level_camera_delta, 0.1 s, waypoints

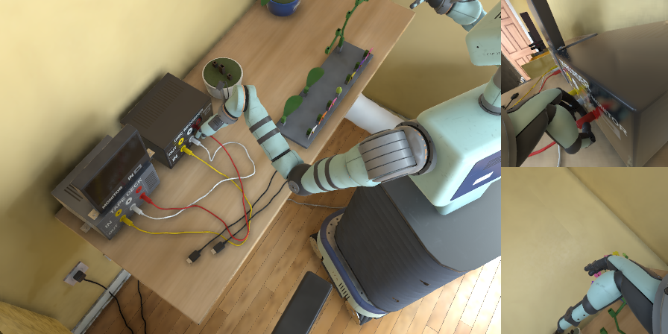R 439 858 992, -92 -12 -37, -35 -19 92, 81, tips 13 -10 103, 18 89 104, 3 90 105. L -150 1152 707, -34 90 27, 64 1 77, 5, tips 12 -27 90, 15 -51 93, 5 -38 53. Base. Camera 1182, 0 89 45, 100 0 0

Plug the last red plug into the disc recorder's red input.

R500500500500500500500 L501498499500500500507t500506501i499493499m500501501 B500500500
